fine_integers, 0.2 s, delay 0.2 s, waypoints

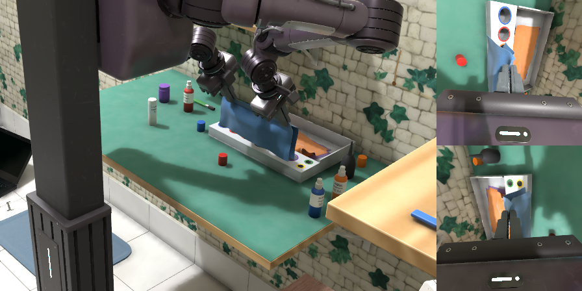R 430 -145 180, 56 -1 -83, -83 1 -56, 2. L 432 44 178, 56 0 -83, 83 -1 56, 2. Base. Camera -694 -990 852, 64 61 -48, 71 -71 5
43016,-14546,17996,-18748,18907,-5822,217,43229,4395,17763,18950,18708,5766,220,0,0,0

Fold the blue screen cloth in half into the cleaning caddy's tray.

47961,-11004,17996,-17928,18072,-6897,2,48175,7937,17763,18097,17869,6843,0,10,40,2
